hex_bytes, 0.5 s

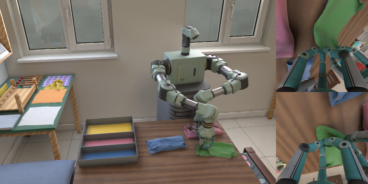R 366 915 1046, 0 100 0, 72 0 70, 4, tips 0 -4 146, 13 6 143, -9 7 146. L 371 909 1127, -3 85 -53, 82 -28 -50, 4, tips 0 13 147, 7 -5 147, -8 -2 147. Base. Camera 973, -1 47 88, 100 2 0

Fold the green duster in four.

83F7D2860800800800DF98008008008008008008008008007FB7CF83C800800800FFF800800800800800800800800800800800800
